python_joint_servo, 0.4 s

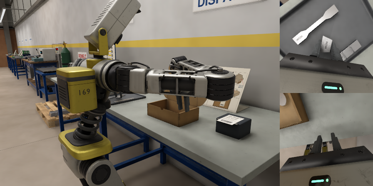R joints 86 64 -78 135 -94 94 70, 346 -216 141, 17 0 -99, 0 -100 0, 30. L joints 54 81 -67 87 -117 60 54, 461 565 32, 35 29 -89, 65 -76 0, 31. Torso joints 409. Base. Camera -353 -831 431, 58 78 -23, 80 -60 -2
right.servo_j([1.508, 1.109, -1.356, 2.348, -1.641, 1.646, 1.222])
right.gripper.move(0.030)
left.servo_j([0.947, 1.413, -1.164, 1.526, -2.041, 1.052, 0.951])
left.gripper.move(0.031)
torso.move(0.409)
base.move(0.000, 0.000, 0.000)

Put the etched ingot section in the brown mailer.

right.servo_j([1.507, 1.109, -1.357, 2.348, -1.642, 1.645, 1.221])
left.servo_j([1.033, 1.437, -1.143, 1.748, -2.051, 1.204, 1.012])
left.gripper.move(0.021)
